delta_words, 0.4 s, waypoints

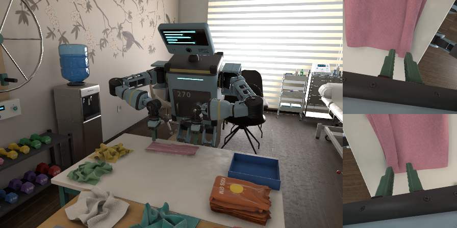R -93 575 1420, 2 100 2, -25 3 -97, 25. L 155 577 1369, 1 100 3, 24 -3 97, 19. Base. Camera 1420, 0 28 96, 100 -2 0

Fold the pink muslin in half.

R left 13 down 4 near 27 tipnear 2 tipleft 1 close 11 L left 9 down 3 near 31 tipnear 2 tipleft 1 close 5 B500500500
